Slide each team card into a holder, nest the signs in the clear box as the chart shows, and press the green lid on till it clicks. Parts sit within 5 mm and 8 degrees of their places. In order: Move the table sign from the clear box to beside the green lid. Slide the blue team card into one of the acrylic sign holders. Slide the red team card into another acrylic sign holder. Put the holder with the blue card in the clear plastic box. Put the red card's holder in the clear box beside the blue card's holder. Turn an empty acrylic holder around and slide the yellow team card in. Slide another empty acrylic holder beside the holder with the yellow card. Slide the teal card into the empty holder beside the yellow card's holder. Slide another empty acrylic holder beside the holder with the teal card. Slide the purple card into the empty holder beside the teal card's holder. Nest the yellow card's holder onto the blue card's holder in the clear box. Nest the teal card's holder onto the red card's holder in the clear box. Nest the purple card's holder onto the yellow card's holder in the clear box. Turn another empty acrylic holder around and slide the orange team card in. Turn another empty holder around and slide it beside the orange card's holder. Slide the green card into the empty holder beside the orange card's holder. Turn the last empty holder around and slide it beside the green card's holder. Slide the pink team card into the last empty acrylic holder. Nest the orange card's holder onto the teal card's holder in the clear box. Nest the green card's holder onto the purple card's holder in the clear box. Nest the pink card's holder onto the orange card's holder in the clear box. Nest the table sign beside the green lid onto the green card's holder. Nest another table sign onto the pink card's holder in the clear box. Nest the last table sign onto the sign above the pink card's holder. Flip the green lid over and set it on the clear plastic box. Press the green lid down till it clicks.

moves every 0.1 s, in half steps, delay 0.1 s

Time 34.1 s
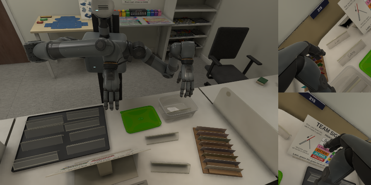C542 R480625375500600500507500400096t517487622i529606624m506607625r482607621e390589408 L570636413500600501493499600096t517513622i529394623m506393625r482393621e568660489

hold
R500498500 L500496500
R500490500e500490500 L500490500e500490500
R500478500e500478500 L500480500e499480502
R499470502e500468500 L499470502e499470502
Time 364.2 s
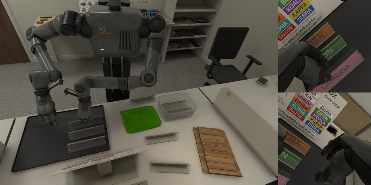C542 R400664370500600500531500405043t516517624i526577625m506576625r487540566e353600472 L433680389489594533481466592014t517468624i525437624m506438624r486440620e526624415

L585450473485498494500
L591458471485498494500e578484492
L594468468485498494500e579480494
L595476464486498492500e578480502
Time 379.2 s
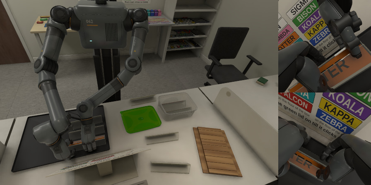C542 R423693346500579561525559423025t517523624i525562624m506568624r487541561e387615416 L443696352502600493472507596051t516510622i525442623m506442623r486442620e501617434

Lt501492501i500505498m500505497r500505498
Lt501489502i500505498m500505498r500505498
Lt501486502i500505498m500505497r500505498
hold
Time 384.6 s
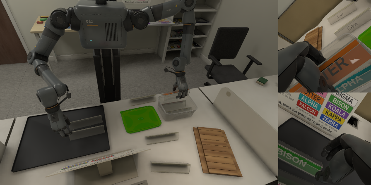C542 R415681368510596525529521407040t517519624i526575625m506574625r487540566e353627454 L576670432500600500470500595044t517505623i524444623m506444621r487446619e574548503

hold
Le499496493
L500498500500502500500
L499500502
Le499496491
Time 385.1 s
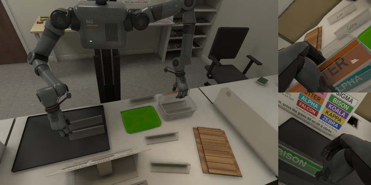C542 R415681368510596525529521407040t517519624i526575625m506574625r487540566e353627454 L576670432500600500470500595044t517505623i524444623m506444621r487446619e574547502

hold
Le498494488
Rt500499500i500501500m500502500 L497498497
R500502500i500502500 L498504499493502497500
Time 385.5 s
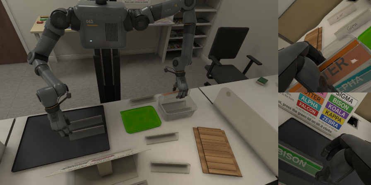C542 R415681368510596525529521407040t517519624i526575625m506575625r487540566e353627454 L576670433500600500470500595044t517505623i524444623m506444621r487446619e574546500

L500506496483504495500
R500502500t500499500 L501510498474504494500
L501512498473504493500
L501512498473506491500
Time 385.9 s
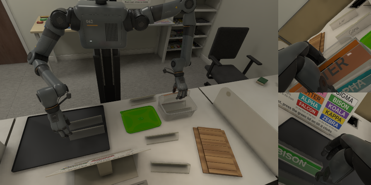C542 R415682367510596525529521407042t517518624i526577625m506576625r487540566e354627454 L576672431504598483473518595044t517505623i524444623m506444621r487446619e575551502

L499514497473506491500
L499530497476504495500e510564534
L500550500480504496500e508588544
L506564507
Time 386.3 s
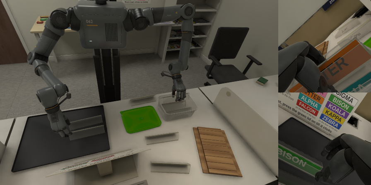C542 R415682367510596525529521407043t517517624i526577625m506576625r487540566e354627454 L576678430508594466478535591044t518505623i524444623m506444621r487446619e577564508

R500498500 L503568499494500498500
L500558500
L497546503
L499524502
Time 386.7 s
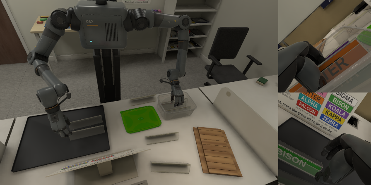C542 R415682367510596525529521407043t517517624i526577625m506576625r487540566e353627454 L576691430509593464478537590044t518505623i524444623m506444621r487446619e576580512

hold
L499502502
hold
Lt499501500i500498500m500497500r500497500
Lt500501501
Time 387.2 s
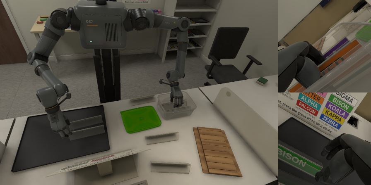C542 R415682367510596525529521407043t517517624i526577625m506576625r487540566e353627454 L576692430509593464478537590044t518505623i524444623m506444621r487445619e576581512

Lt500498501i500497500m500497500
Lt500498501m500497500r500497500
Lt500505499i500497500
Lt499509498m500497500r500497500
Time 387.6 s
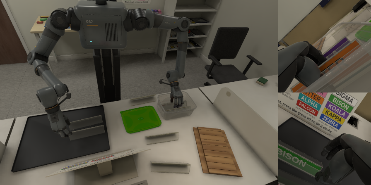C542 R415681367510596525529521407043t517517624i526577625m506576625r487540566e353627453 L576692430509593464478537590049t517506624i525440623m506440621r486441619e576581512

Lt499513496i500497500m500497500
hold
Lt499504499m500497500
Lt500499501m500498500
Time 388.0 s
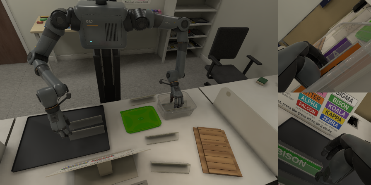C542 R415682367510596525529521407043t517517624i526577625m506576625r487540566e353627454 L576692430509593464478537590063t516517620i525437623m506438621r486439619e576581512

Li500500499
Lt500501500m500500501
Lt500502499m500502500
Lt500502499m500503500
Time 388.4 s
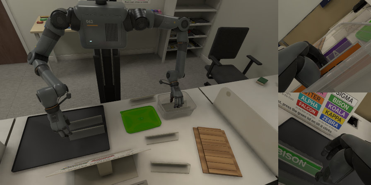C542 R415681367510596525529521407043t517517624i526577625m506576625r487540566e353627454 L576692430509593464478537590064t516518620i525437622m506437621r486439619e576581512

L499492502t500501499
L498482504t500499500i500503500r500500501
L498466506t500497501m500501501
L497452507t501496502
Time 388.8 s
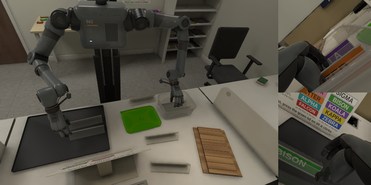C542 R415682367510596525529521407043t517517624i526577625m506576625r487540566e353627454 L576688431509593464478537590060t516516620i525439622m506439621r486439620e577576512

L498454506502500501500m500500501
L499466502i500501500m500499501
L499474502502500501500t500499500i500502500m500500501r500499501
L499476502i500503500
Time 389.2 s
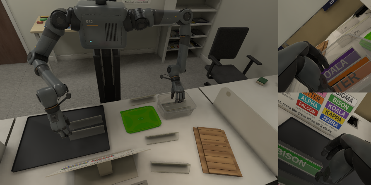C542 R415682367510596525529521407043t517517624i526577625m506576625r487540566e353627454 L576680432509593465478536591056t517513622i525441622m506439622r486439620e577566509

L499474502502500501500i500502500m500500501
L497474501502500501500e496474500
L497476501502500501500i500500501e494478515
L501480503507500503500m500499501e493476512
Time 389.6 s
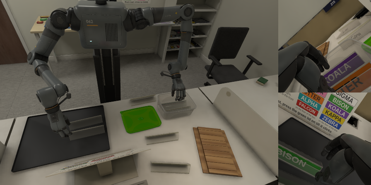C542 R415682367510596525529521407043t517517624i526577625m506576625r487540566e354627454 L576674432509594466477535591055t517513622i525443622m506439623r486438621e576560509

L500482496514500503500i500499501e493476506
L499486493519498506500i500498501e489508554
L502482494519496506500i500498501e480542602
L507480499516498504500i500498501e482534575
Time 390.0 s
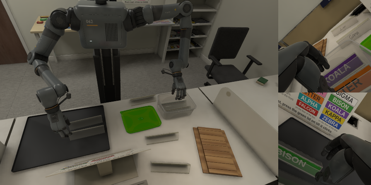C542 R415682367510596525529521407043t517517624i526577625m506576625r487540566e354627454 L577671432506598479475522594057t517513622i525441624m506438624r486438621e574561520

L503482497511500505500i500498501e491512527
L503484488512498503500e496504516
L503486488514498503500e495506517
L504488495514500503500e495508513
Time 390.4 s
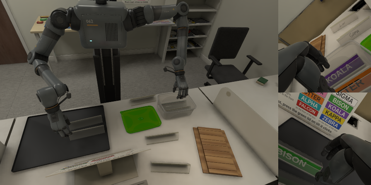C542 R415682367510596525529521407043t517517624i526577625m506576625r487540566e354627454 L578668431503599489473511596057t517513622i525439624m506438624r486438621e572563525

L504490500514498503500e496506509
L504490500514498503500e498504506
L503494499510498502500e499504502
L500498500506500500500
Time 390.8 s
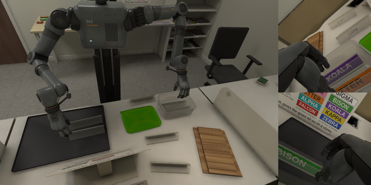C542 R415681367510596525529521407043t517517624i526577625m506576625r487540566e353627454 L578666431499600499472501596057t517513622i525439624m506438624r486438621e572564526

L500500500
hold
Lt500498501i500497501m500497501r500497500
R503510497504498500500 L481500492t500487502i501486500m500487500r499487500e499520508
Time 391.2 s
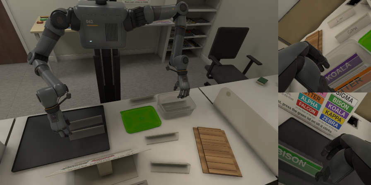C542 R415681367510596525529521407043t517517624i526577625m506576625r487540566e353627454 L578666431500600500472500596058t517512622i525438625m506438625r486437621e572563525

R506524491511496500500 L451500478t500482502e500538504
R507536492513498501500 L424500465499498497500t500485501e507540492
R510542496508498501500 L409502458t500489500
R511542500 L403502456498498499500t500489500
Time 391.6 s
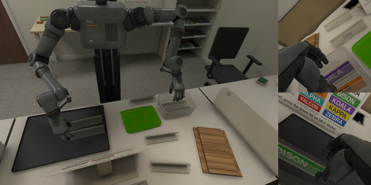C542 R416688366509594532531528409043t517517624i526577625m506576625r487540566e357628449 L563666424501600500472501596052t517494624i526425625m506425624r485425621e573572523

R509540504 L403502458t500488500
R506528502 L404500459t500497500i500502500m500501500
R502512501 L403500456498498499500t500495500i500504500m500502500
L402502454t500499499i500499500m500499500
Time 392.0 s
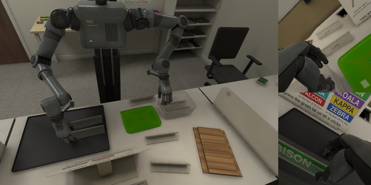C542 R418694367509594532531528409043t517517624i526577625m506576625r487540566e359630449 L542667415501600499470502596042t517485624i526427624m506426624r485425621e575587515

L400502453497500501500t500493499i500501500m500501500
L400502455497500501500t500498500i500498500m500499500
L402502455e464594434
L402502455e457584426
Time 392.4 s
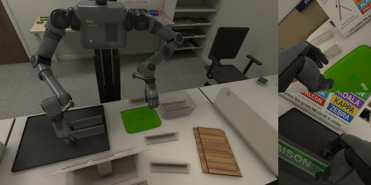C542 R418694367509594532531528409043t517517624i526577625m506576625r487540566e359630449 L521667405501600497470503595039t517481624i526426625m506426624r485425621e568610502

L402502455498500499500e449578423
L402502455498498499500e442570425
L400502455e437562422
L402502455e432550423
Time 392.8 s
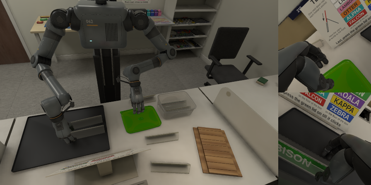C542 R418694367509594532531528409043t517517624i526577625m506576625r487540566e359629449 L499667395502600497470504595039t517481624i526425625m506425624r485425621e556625485

L402502455497498501500e429542426
L402502455e426532427
L402502455e425524430
L402502455498500499500e420516431
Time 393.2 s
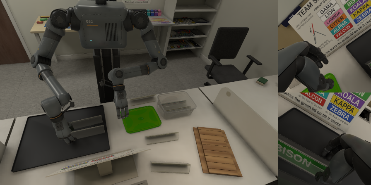C542 R418694367509594532531528409043t517517624i526577625m506576625r487540566e359630449 L477668386502600496469505595039t517481624i526425625m506425624r485425621e539633468

L403502456e420510437
L411520459497500501500e424504447
L426548465e436502465
L449568477e451504482
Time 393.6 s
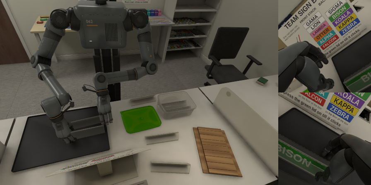C542 R417694367509594532531528409043t517517624i526577625m506576625r487540566e359630449 L458672377502600495469506595039t517481624i526425625m506425624r485425621e523634457

R502500501 L474576489e473506498
L493558497
L502528501
hold
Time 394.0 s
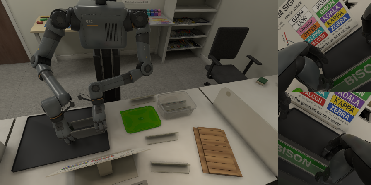C542 R418694367509594532531528409043t517517624i526577625m506576625r487540566e359630449 L454684375502600494469506595039t517481624i526425625m506425624r485425621e519635457

hold
Lt500502500i500501500m500501500r500501500
Lt501512500i500502501m500503501r500502501
Lt503510501r500502501
Lt503509501i500502501m500503501r500502501
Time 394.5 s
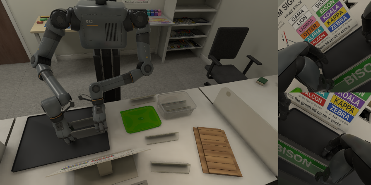C542 R418694367509594532531528409043t517517624i526577625m506576625r487540566e359630449 L454684376502600494469506595044t518488624i526426625m506427625r485426621e519635457

Lt501506501i500502501m500503501r500503500
Lt500507500i500503500m500503500r500504500
Lt499507500i500504500m500504500r500504500
Lt499508499i500505499m500504499r500504500
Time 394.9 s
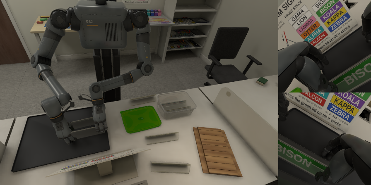C542 R418694367509594532531528409043t517517624i526577625m506576625r487540566e359630449 L454684376502600494469506595050t519497625i526429626m506431626r485430622e519635457

Lt499507499i500505499m500504499r500504500
Lt499508498i500504499m500504499r500504499
Lt499506499i500503500m500504500r500504499
Lt500505499i500503500m500503500r500504499
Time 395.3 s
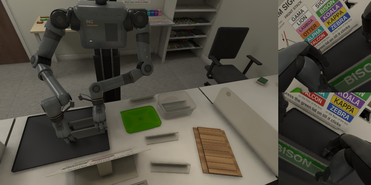C542 R418694367509594532531528409043t517517624i526577625m506576625r487540566e359630449 L454684376502600494469506595054t518506623i525435625m506436625r486435621e519635457

Lt500505499i500503500
Rt500503500i500497500m500496500 Lt499506498
Rt500505500i499495500m500494500
Rt500505500i499495500m500494500
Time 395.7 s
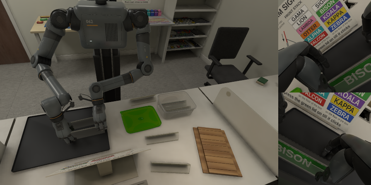C542 R418694367509594532531528409039t517519624i526575625m506574625r487540566e359630449 L454684376502600494469506595059t517513622i525438625m506438625r486438621e519635457

Rt500505500i499494500m500494500
Rt500501500i499494500m500499500
Rt500499500i499494500
Ri499494500m500500499
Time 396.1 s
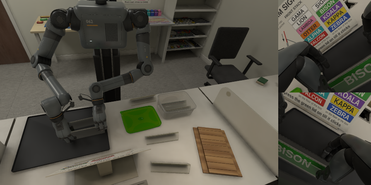C542 R418694367509594532531528409031t517521624i525567625m506570625r487540566e359630449 L454684376502600494469506595060t517515621i525438625m506438625r486438621e519635457

Ri499494500
hold
Rt501507499i500498499m500497499
R500500500502500501500t501510498m500496499r500500498
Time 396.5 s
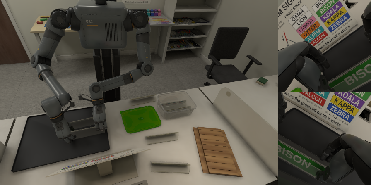C542 R418694367509594532531528409030t516520624i525562625m506570624r487540566e359630449 L454684376502600494469506595060t517515621i525438625m506438625r486438621e519635457

R501500498507500503500i500498499r500500497
R502500494516500504500i500496499m500497500r500500497
R503500493517500505500t500507499m500496499r500500497
R503500493519500506500r500501498
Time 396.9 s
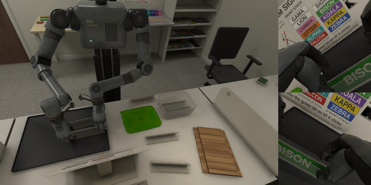C542 R418694366507592539530535411027t517522623i525563625m506569624r487540563e361629445 L454684376502600494469506595060t517515621i525438625m506438625r486438621e519635457

R503500493519500508500i500497499r500501498
R503498493519500508500 L496500498
R503500493517500505500 L480508492
R503500493517500505500 L463516485
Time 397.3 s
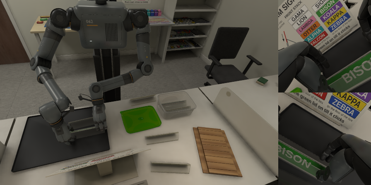C542 R418693365503586551528548417026t516522624i525562624m506568624r487541561e366627437 L454684375502600494469506595060t517515621i525438625m506438625r486438621e517635456

R503502493519500508500 L453518483
R501502492517500507500 L451518482
R502500496 L451518482
L457518484
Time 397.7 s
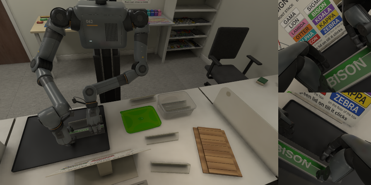C542 R419693364500579561526559423026t516522624i525562624m506567624r487541561e371625431 L444688371502600494469506595060t517515621i525438625m506438625r486438621e507633452

R500500500500500500500 L473510491500502500500
hold
R500502500
hold
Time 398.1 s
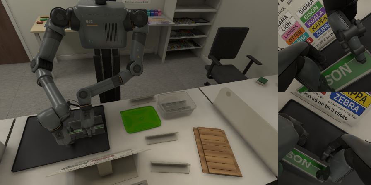C542 R419693364500579561526559424026t516522624i525562624m506567624r487541561e371625431 L439690370502600494469506595060t517515621i525438625m506438625r486438621e503633451

L500502500
L496510498494500500500
L494516498490502498500
L496522498493502497500
